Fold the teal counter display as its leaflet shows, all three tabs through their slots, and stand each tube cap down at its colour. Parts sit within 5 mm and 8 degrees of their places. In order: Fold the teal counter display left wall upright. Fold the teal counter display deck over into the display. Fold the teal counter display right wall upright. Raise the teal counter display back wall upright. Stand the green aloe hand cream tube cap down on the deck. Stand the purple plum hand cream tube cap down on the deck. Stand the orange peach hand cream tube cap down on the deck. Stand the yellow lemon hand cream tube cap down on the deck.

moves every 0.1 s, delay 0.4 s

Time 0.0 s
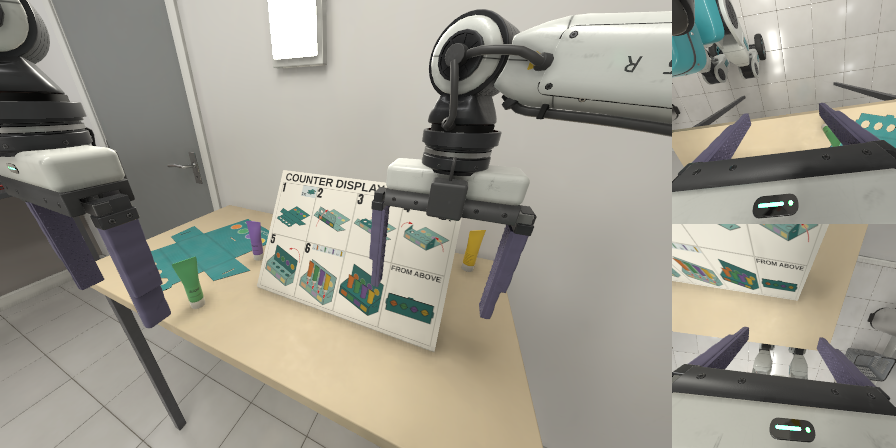C525 R529558316500600500590500456128e576503259 L434552308500600500410500544128e378498259

hold
B498500503
B491500512
B482500524
B472499535
R498499499 B464498545
L499500498 B458498555
B452498563
B448497569
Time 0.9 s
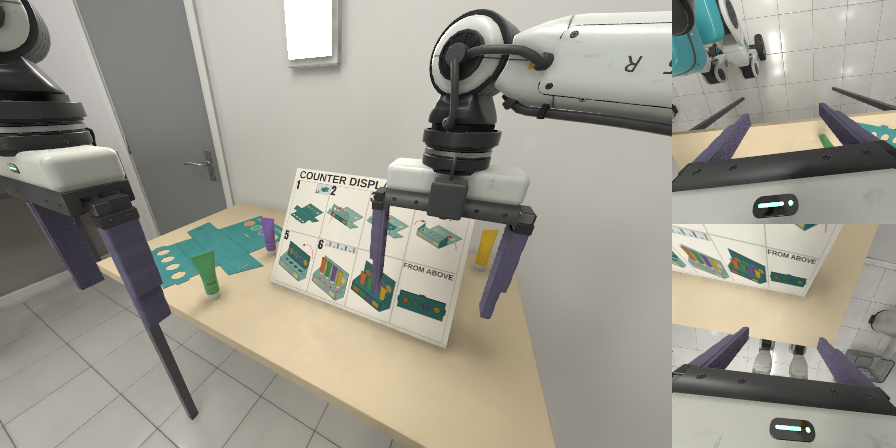C526 R529558316500600500590500456128e576503259 L434552308500600500410500543128e378498259

R499499499 L499499499 B444496573
B442496575
R500500500 B441496576
B442496576
B445496573
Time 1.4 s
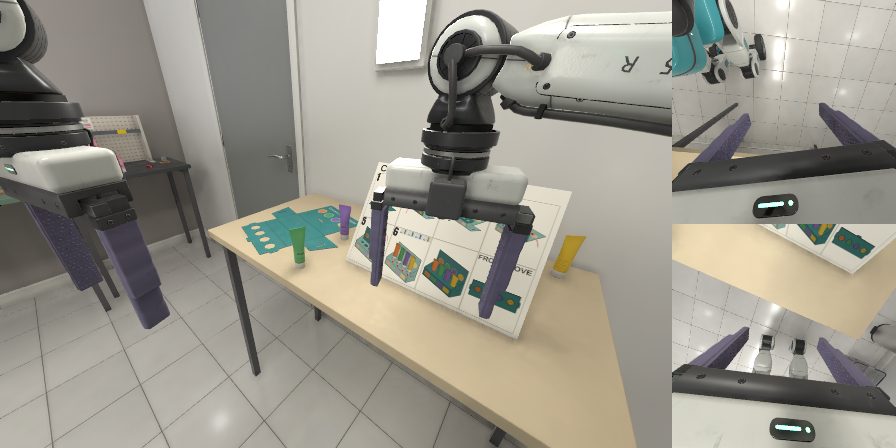C526 R529558316500600500590500456128e576503259 L434552308500600500410500543128e378498259

B449496568
B453497561
B459498553
B467498544
B475499534
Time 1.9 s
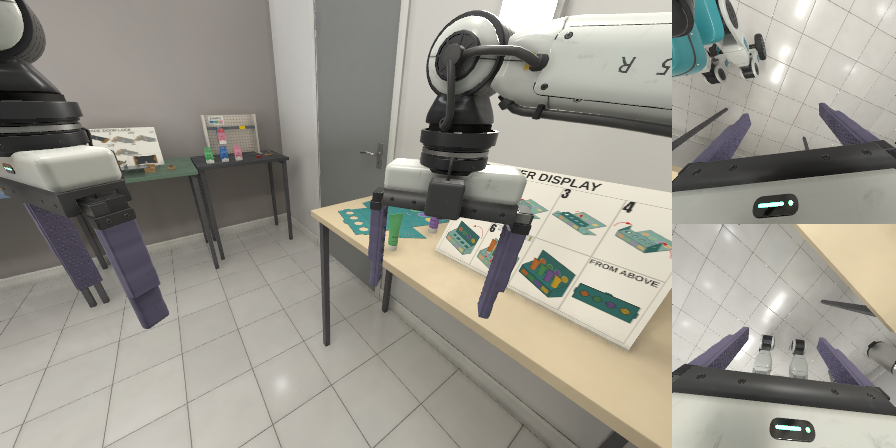C525 R528558316500600500590500456128e578503260 L434552308501600500410500543128e381498264

R502501501 L502500502 B483500522
B492500510
R502500500 B501500506
B509500510
L501501501 B517501520
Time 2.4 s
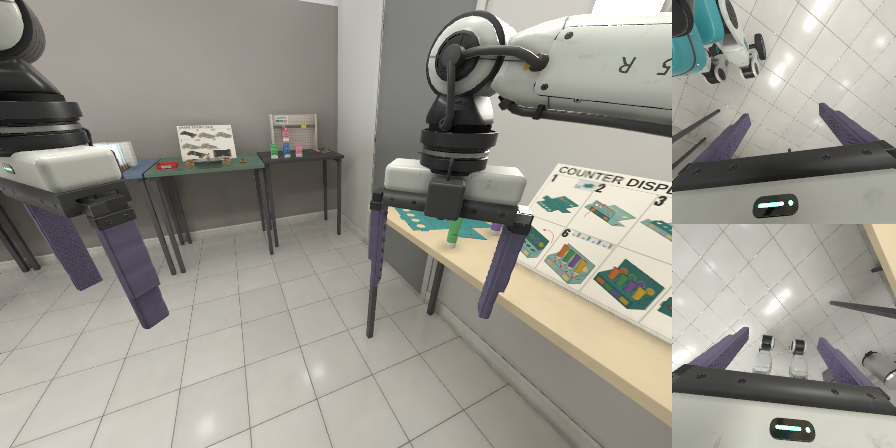C525 R529558316500600500590500456128e576503259 L434552308500600500410500544128e378498259

R498501501 B524501530
B531501539
L499500500 B538501547
B544502554
B549503561
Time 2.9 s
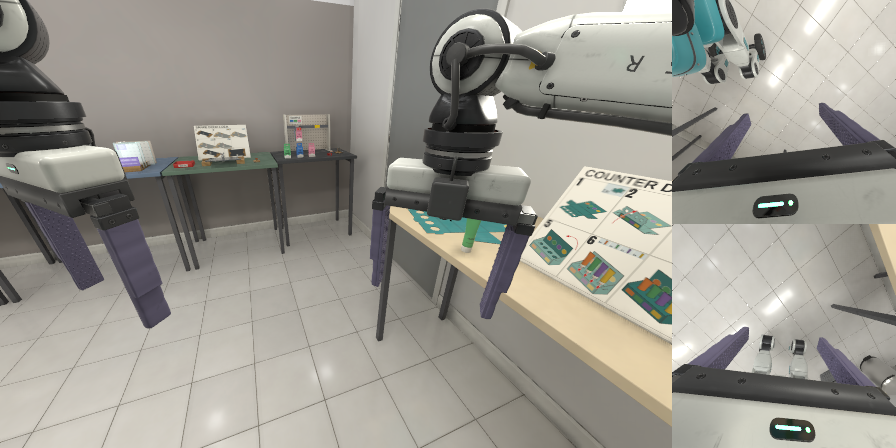C525 R529558316500600500590500456128e576503259 L434552308500600500410500543128e378498259

R499500501 B554504567
B558504572
B561504575
B563504578
B564505579
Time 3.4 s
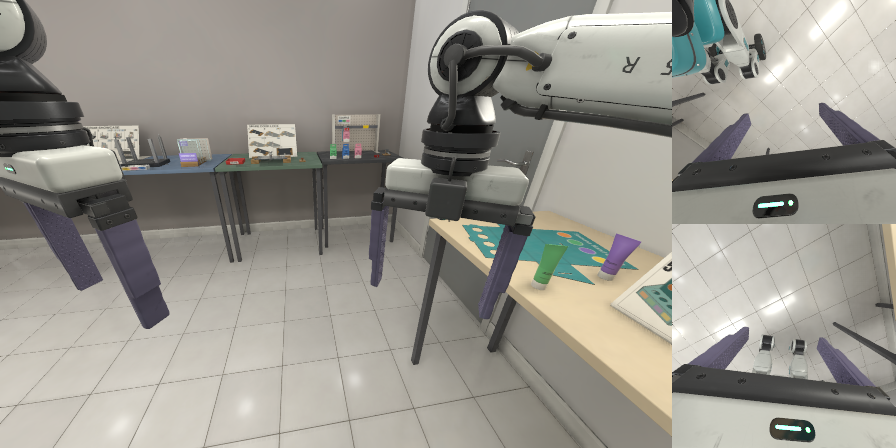C525 R529558316500600500590500456128e576503259 L434552308500600500410500543128e378498259

B564505579
B564505579
B562504577
B559504573
B556504569
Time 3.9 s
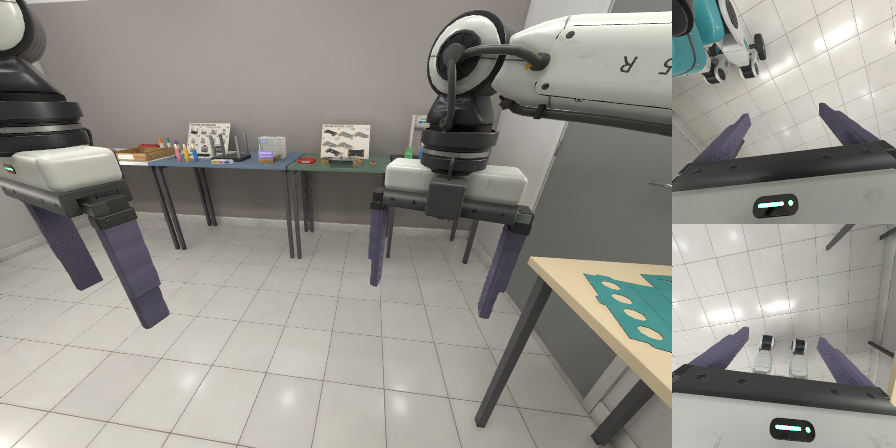C525 R528558316500600500590500456128e575503259 L434552308500600500410500543128e378498259

B552503564
B546502558
B540502550
B534502542
B527501534
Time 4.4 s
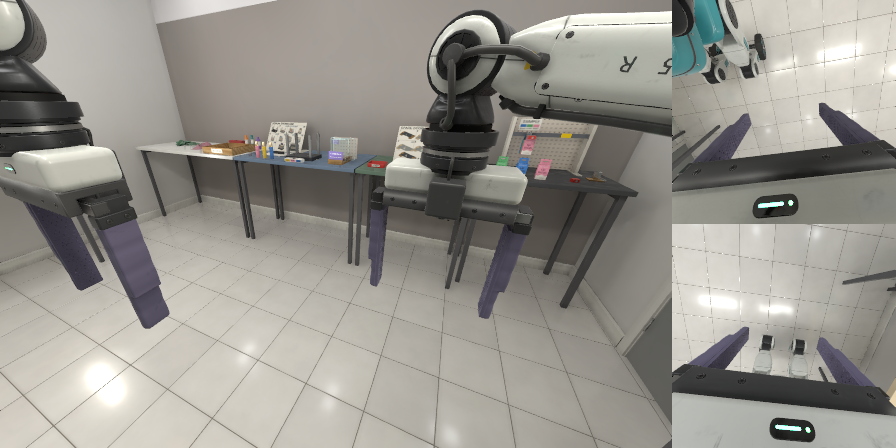C525 R528558316500600500590500456128e575503254 L434552308500600500410500543128e378498259

R501500499 B520500525
B512500515
L501500500 B505500506
L501500500 B502500498
B504500491
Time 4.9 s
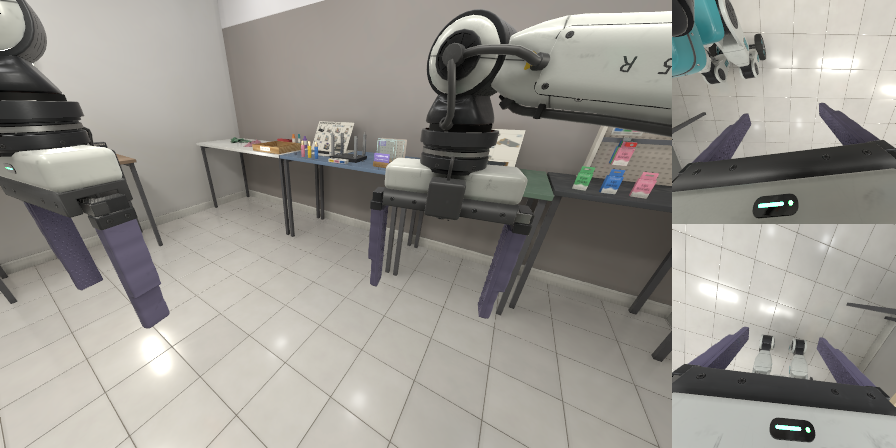C526 R529558316500600500590500456128e576503259 L434552308500600500410500543128e378498259

B508500484
B512500478
R501500501 B515499472
R501500500 B518499467
B520499461
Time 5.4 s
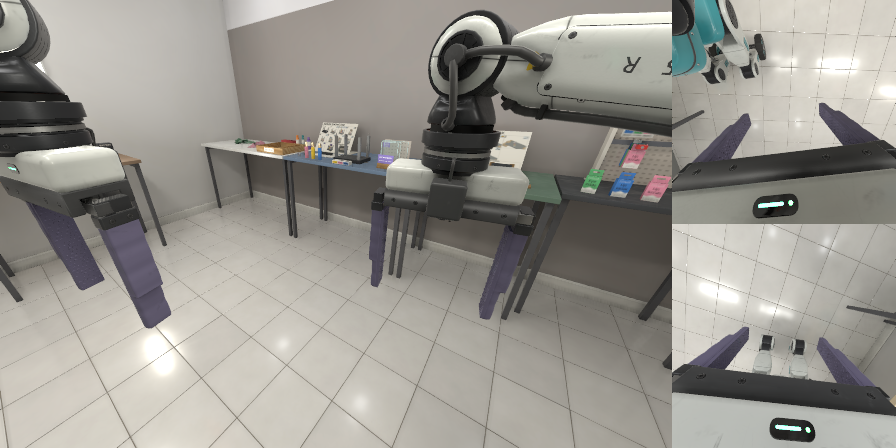C525 R529558316500600500590500456128e576503259 L434552308500600500410500543128e379498259

L501500501 B523499455
B526499450
R501500500 B528499445
B530499440
B533498436
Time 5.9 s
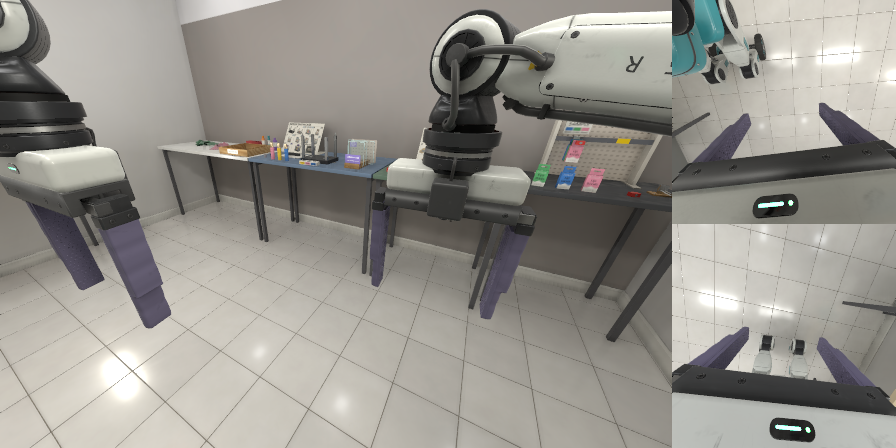C525 R529558316500600500590500456128e576503259 L434552308500600500410500544128e379498259

R501500500 B535498432
B536497429
B538497425
B539497423
L501500501 B540497420
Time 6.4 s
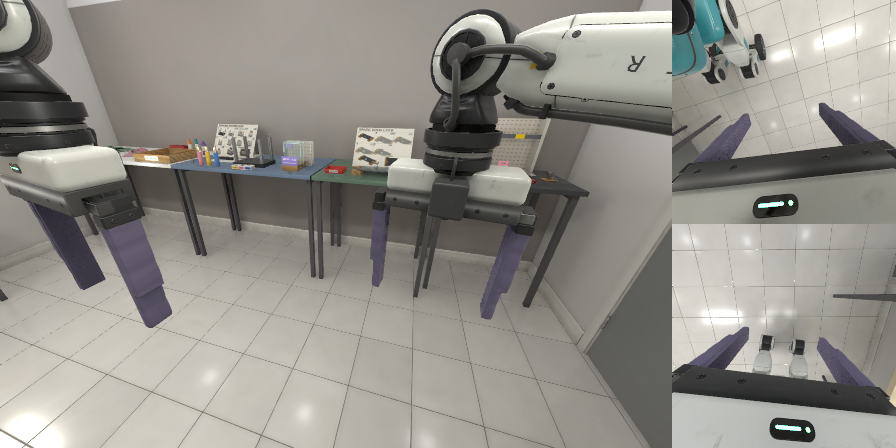C525 R529558316500600500590500456128e576503259 L434552308500600500410500543128e379498259

B541497419
B543497417
B543497416
B543497416
B542497416
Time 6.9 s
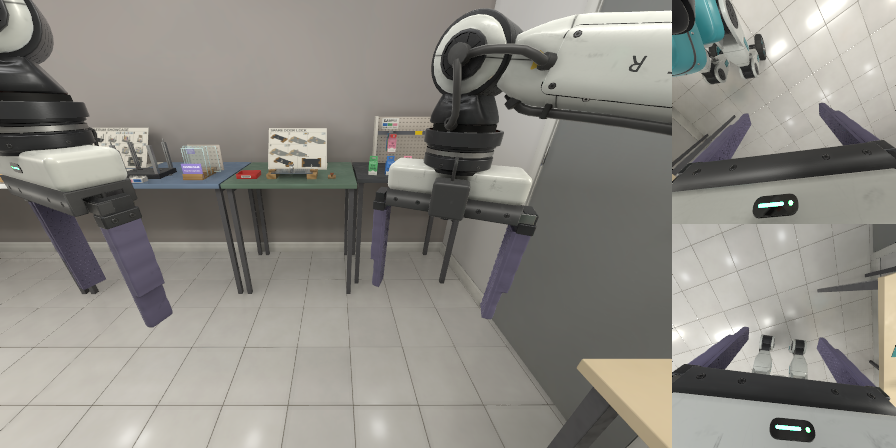C525 R529558316500600500590500456128e574503259 L434552308500600500410500543128e376498254

B542496417
B542496418
B541497419
B540498421
B539498424
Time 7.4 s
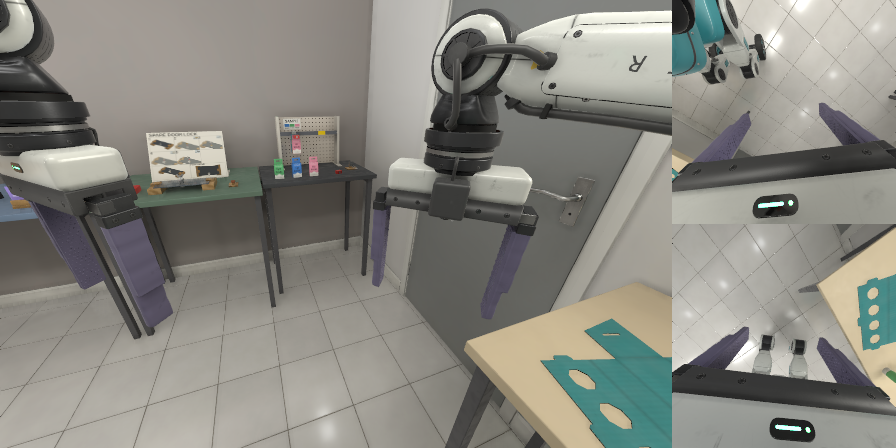C525 R529558316500600500590500456128e577503259 L434552308500600500410500544128e379497259

B537497427
B536497430
B534498434
B532499438
B529499442
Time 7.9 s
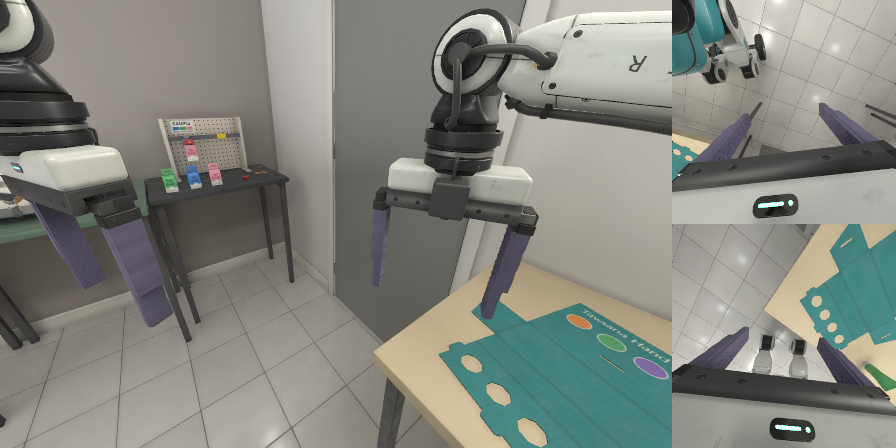C526 R529558316500600500590500456128e576503258 L434552308500600500410500544128e379497259

B527498447
L500500499 B524498452
B522499457
R499500500 L499500499 B519500463
B516500469
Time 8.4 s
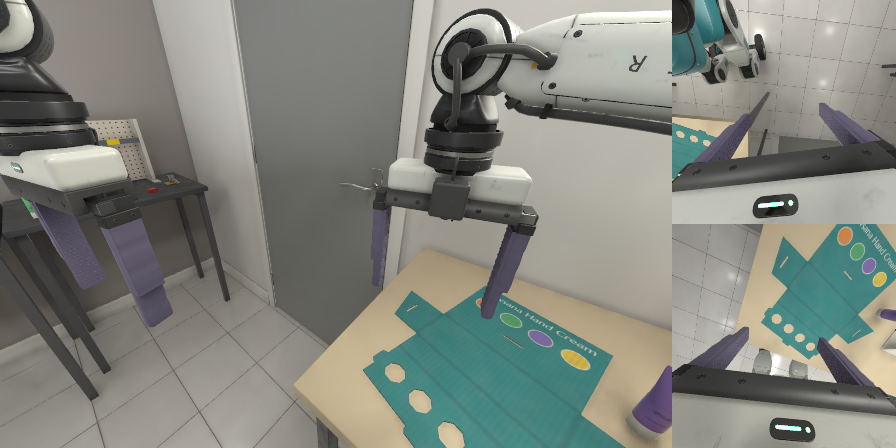C525 R529558316500600500590500456128e576503259 L434552308500600500410500543128e379497259

B512500475
B509500481
B506500487
R499500500 L499500500 B504500494
hold
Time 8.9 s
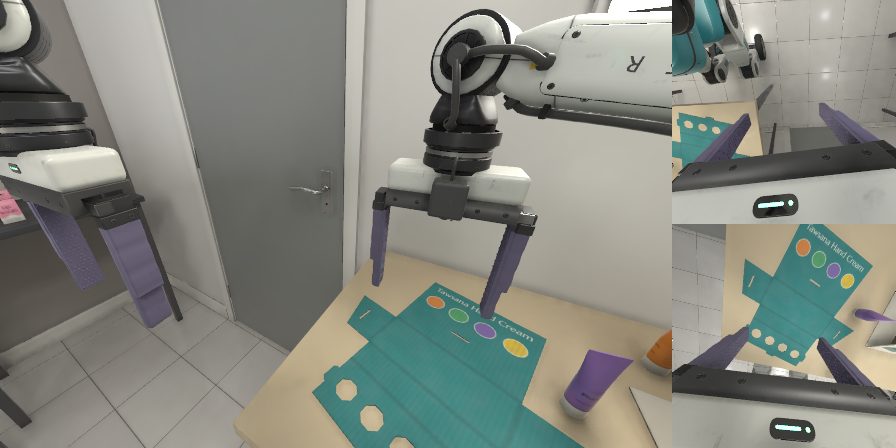C526 R529558316500600500590500456128e575503259 L434552308500600500410500543128e378498257

hold
hold
hold
hold
hold
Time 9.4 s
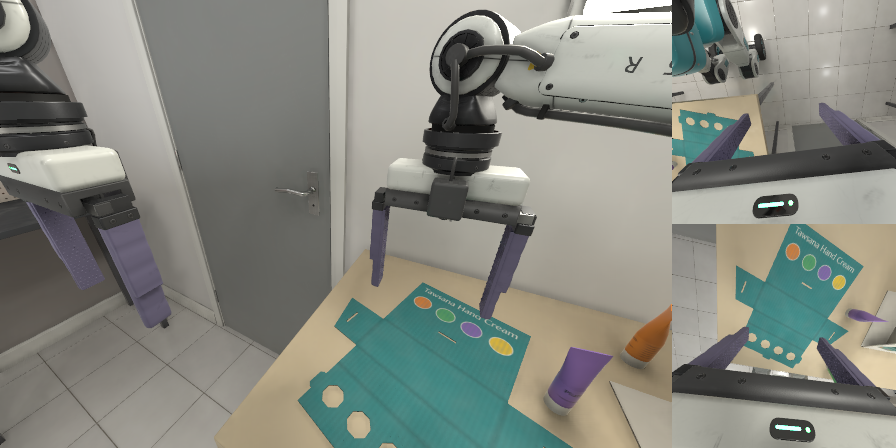C525 R529558316500600500590500456128e576503259 L434552308500600500410500544128e378498259

R498501499500501501500
R495501499499503503500
R491502498499505504500
R488503497498506506500e501500499
R485503496497508508500e502500499
R482503495497511509500e503501500
R478503494496513510500e504502500
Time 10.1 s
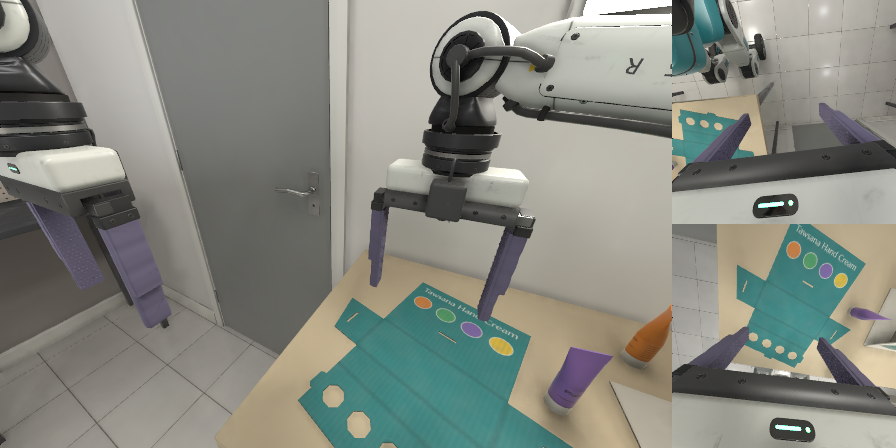C525 R527558316497600499589502454128e576504259 L434552308500600500410500543128e378498259

R475501493494514512500e504502500
R472499492492516514500e505503500
R470498492490519515500e506503499
R468496492488521515500e506504499
R466492492486523516500e506504499
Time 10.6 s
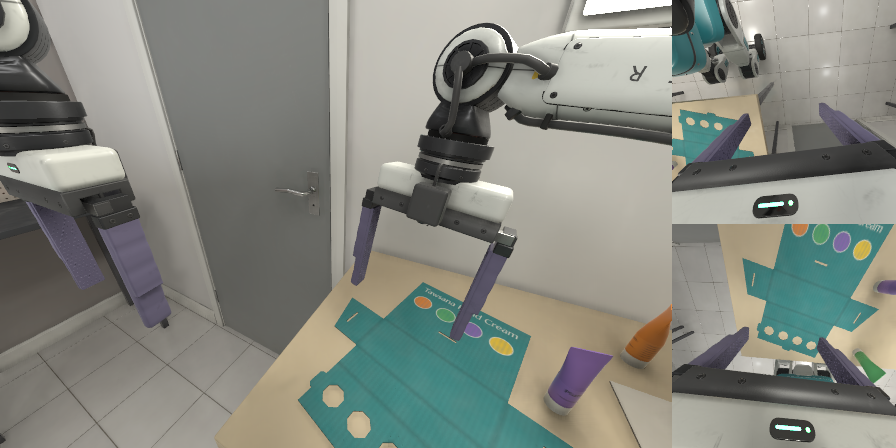C525 R517560313480598495577512437128e578504259 L434552308500600500410500543128e378498259

R465488493483525517500e507504499
R466484494479527518500e508504499
R466480497476528519500e508505499
R468477500473529519500e508506499
R471474504469530519500e509506499
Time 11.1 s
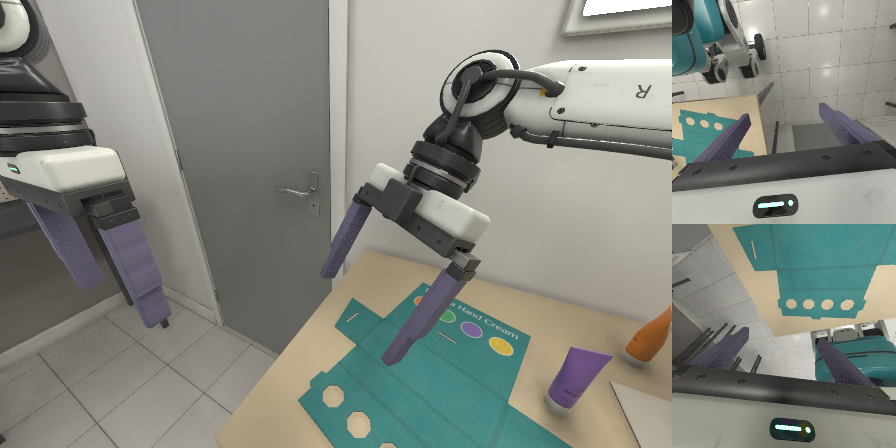C525 R502558309454588489546514412128e580505258 L434552308500600500410500543128e378498259

R474471509465531519500e509506499
R479469514461531519500e509506498
R485469520458531520500e509506498
R490471526455530521500e510507498
R497474531451530522500e510508498
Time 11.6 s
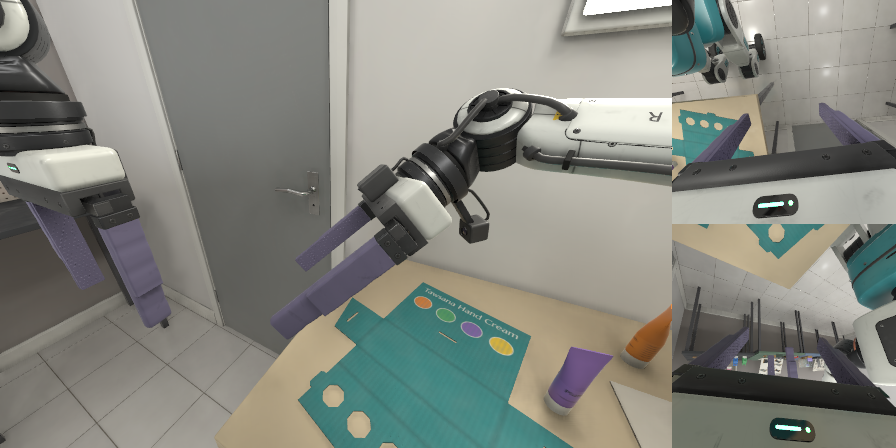C525 R482545309418556489490467406128e585508258 L434552308500600500410500543128e378498259

R504476534447528523500e511508497
R509481532448525525500e512508496
R511486526454521524500e513508495
R511490517461516522500e513508494
R511493512467514520500e513506493
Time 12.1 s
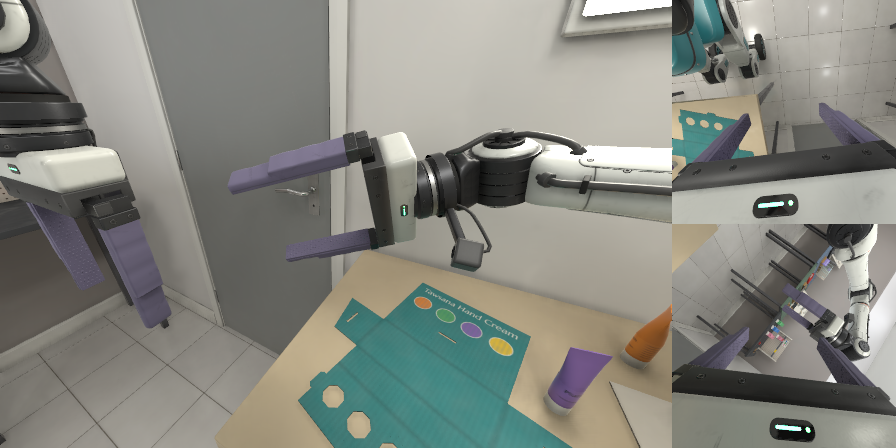C525 R477529323402518512480404479128e590511256 L434552308500600500410500543128e378498259

R513499512471514516500e512505493
R517507518472517510500e511503492
R521517524472520504500e509501493
R524524523474521498500
R527528519477520494500e503496495
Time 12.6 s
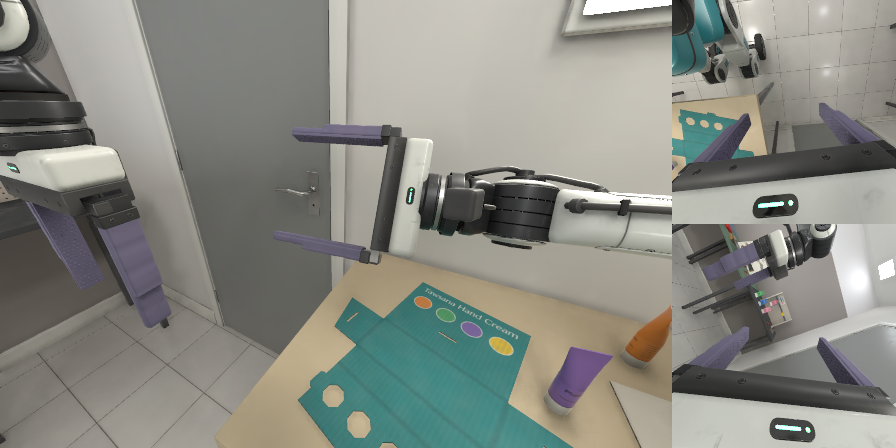C525 R483523334408497540526420554128e597515253 L434552308500600500410500543128e378498259

R528530511478518493500e503496495
R529533502477516492500e502496495
R529533494477514491500e502497496
R527533486477513491500e501495496
R527532479477512490500e501496497
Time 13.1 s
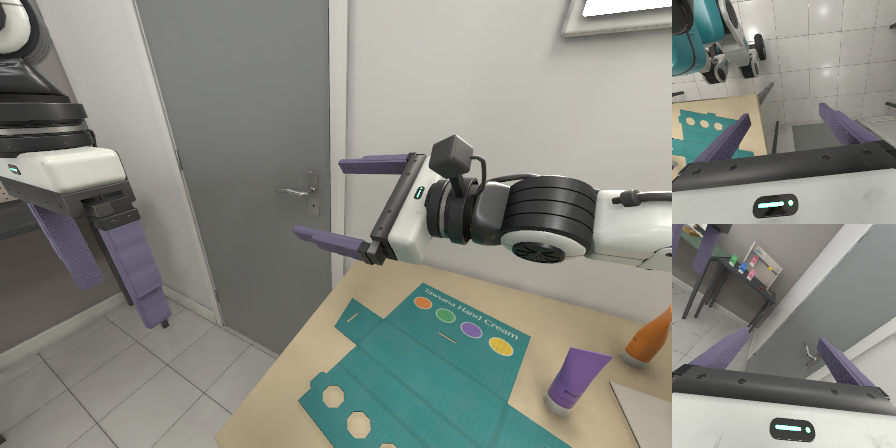C525 R496535345429522567552451570128e600514249 L434552308500600500410500543128e378498259

R526530473478510490500e501497497
R526528468479508490500e501496496
R525524464479507490500e501497497
R524520462480506490500e500497498
R523517461481505490500e500497498
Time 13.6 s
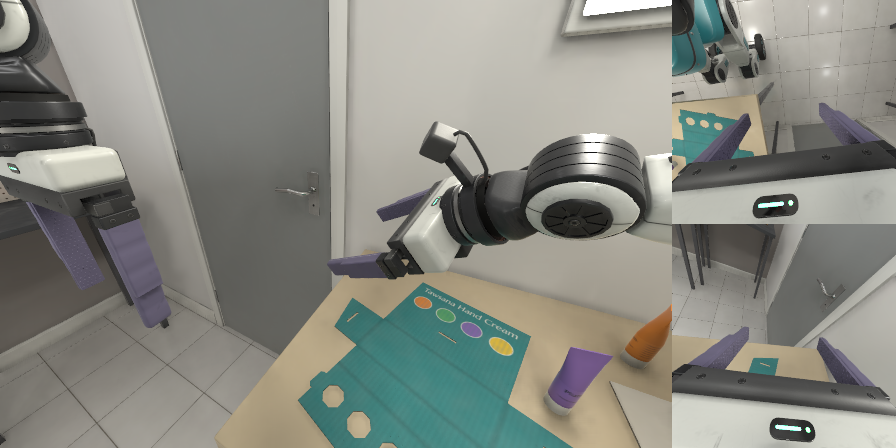C525 R511552337453561564564474572128e601513247 L434552308500600500410500543128e378498259

R522513460482504490500e500497498
R521510460483503490500e500497498
R520507462484502490500e500498499
R519504464486501491500e500498499
R518502467487501492500e500498498
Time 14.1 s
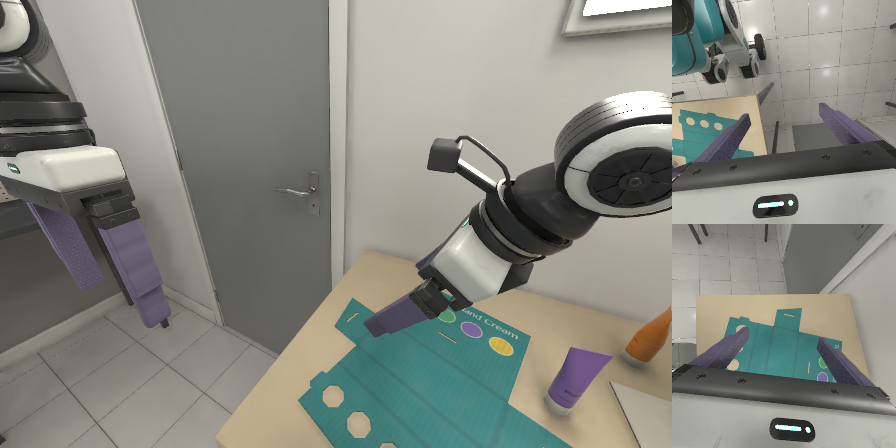C525 R524564317473587541569489571128e602511245 L434552308500600500410500543128e378498259

R517500470489500492500e499498499
R515498474490500493500e499498500
R513498478491500494500e499498500
R511498481492500495500e499499500
R509498484494500496500e499499500
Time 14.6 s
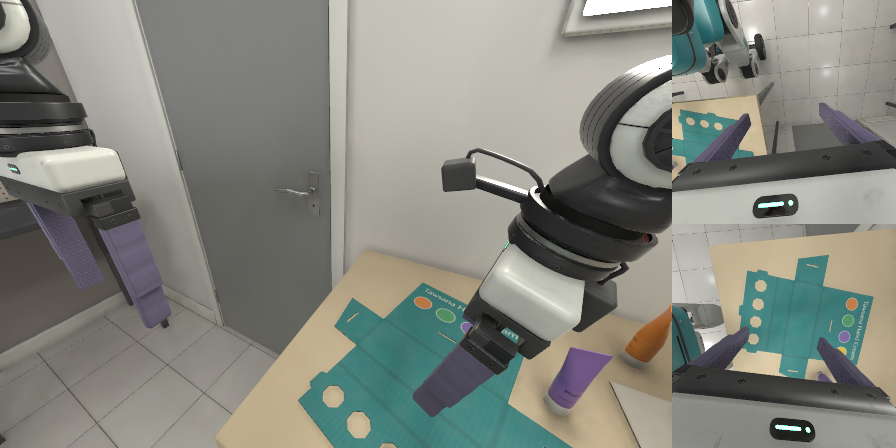C525 R534566296489598516570496571128e603510243 L434552308500600500410500543128e378498259

R507498488496500497500e500499500
R505499492497499497500
R503499496
hold
R500500500
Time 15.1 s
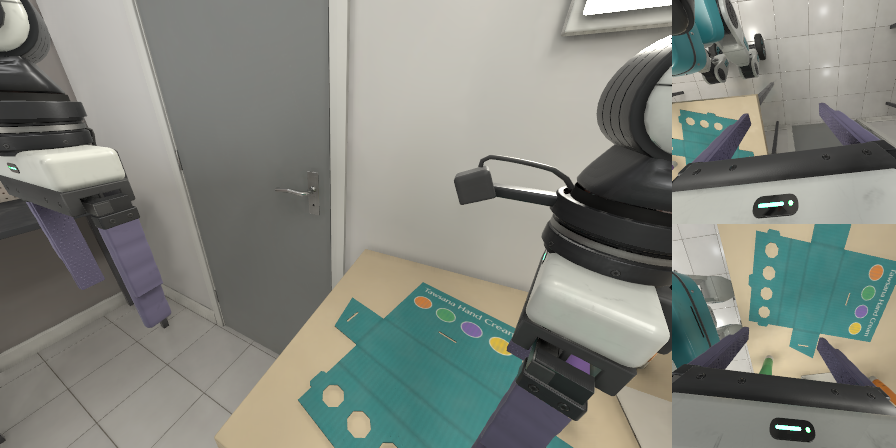C525 R540565285498600502570500571128e603510243 L434552308500600500410500543128e378498259

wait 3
L500500501
L499500502500501498500
L499501504500502496500
L498502506500503495500
L498503508500504493500
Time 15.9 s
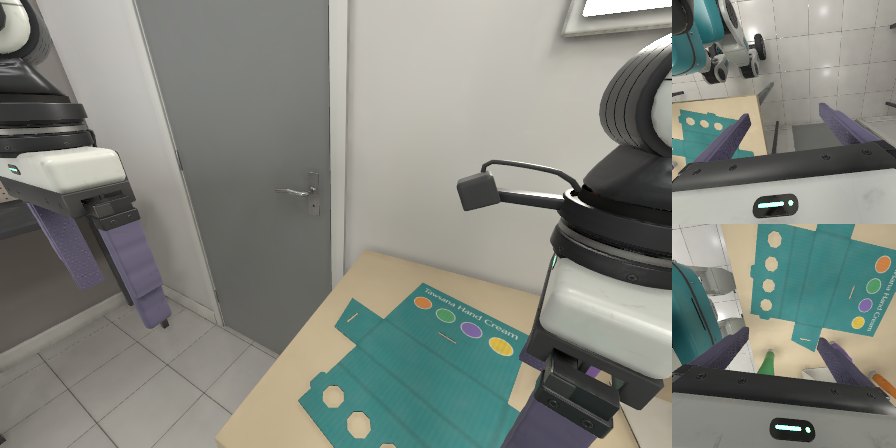C525 R541565284500600500569500572128e603510243 L434552308500600500410500543128e378498259

L498505510500505492500
L498506512500507491500e488527511
L500508514500508490500e488531515
L502510516500509489500e489534518
L505512517500511488500e492536521
